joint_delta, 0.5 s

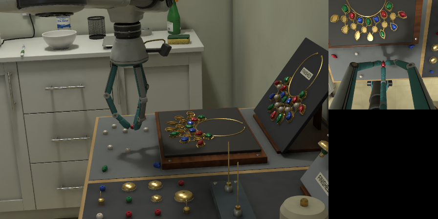R joints 104 32 -105 105 -85 79 10, 469 -42 62, 0 0 -100, -48 -88 0, 13, tips 0 -12 199, 11 7 199, -11 7 199. Torso joints 291. Base. Camera 569 -1212 489, -2 95 -32, 100 1 -4

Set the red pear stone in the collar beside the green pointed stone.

R478406503317519499436497t500501500i498499499m501499500 T501
